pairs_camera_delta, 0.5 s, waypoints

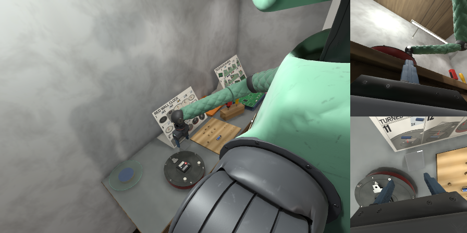R 51 167 1088, 16 79 60, 67 -53 52, 78. L 196 407 953, -39 -90 -18, 84 -43 34, 0. Base. Camera 888, -16 -78 -60

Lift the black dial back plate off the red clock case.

R: position x=-7 y=+96 z=-128 rotation rx=+0.0 ry=-0.2 rz=-0.5 | L: position x=+0 y=+0 z=+0 | base forward=+0 left=+0 turn_left=+0.0
